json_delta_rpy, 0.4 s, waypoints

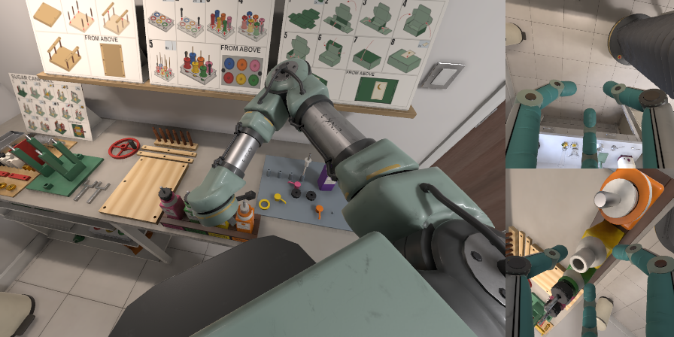R 393 -56 171, 44 -6 -90, -70 60 -39, 65, tips 0 -40 147, 36 20 146, -36 20 147. L 269 426 584, 0 0 -100, 5 -100 0, 40, tips 0 28 146, 24 -14 146, -24 -14 146. Head -25 50. Camera 95 -31 693, 58 -28 -77, -43 -90 0

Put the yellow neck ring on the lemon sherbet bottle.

{"right": {"position": {"x": -27.4, "y": -56.8, "z": 37.9}, "rotation": {"roll": 1.0, "pitch": 7.4, "yaw": -0.9}, "grip": 0.30, "thumb": {"thumb_x": 0.0, "thumb_y": 12.1, "thumb_z": -2.0}, "index": {"index_x": -13.2, "index_y": -8.0, "index_z": -3.0}, "middle": {"middle_x": 13.4, "middle_y": -8.2, "middle_z": -3.0}}, "left": {"position": {"x": -0.4, "y": 0.3, "z": 0.0}, "thumb": {"thumb_x": 0.0, "thumb_y": 0.2, "thumb_z": 0.0}, "index": {"index_x": 0.4, "index_y": -0.1, "index_z": 0.1}, "middle": {"middle_x": -0.3, "middle_y": -0.3, "middle_z": 0.1}}}
